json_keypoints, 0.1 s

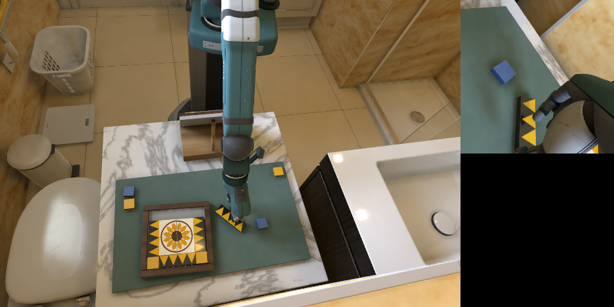R 684 63 55, -9 -17 -98, 94 30 -14, 26, tips 15 19 124, 15 75 125, 6 44 75. Base. Camera 936 -12 822, -49 7 -87, -1 100 9
{"arm": {"points": [694.9, 83.5, 172.5, 662.5, 56.4, 58.0, 705.5, 70.0, 51.6], "thumb": [15.3, 18.7, 124.4], "index": [15.2, 75.0, 125.5], "middle": [6.1, 43.5, 74.7]}, "base": [0.0, 0.0, 0.000]}

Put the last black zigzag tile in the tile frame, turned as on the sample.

{"arm": {"points": [697.8, 70.2, 174.4, 663.1, 55.8, 58.2, 707.7, 64.2, 52.8], "thumb": [15.4, 18.8, 124.5], "index": [14.9, 75.2, 125.4], "middle": [6.2, 43.6, 75.0]}}
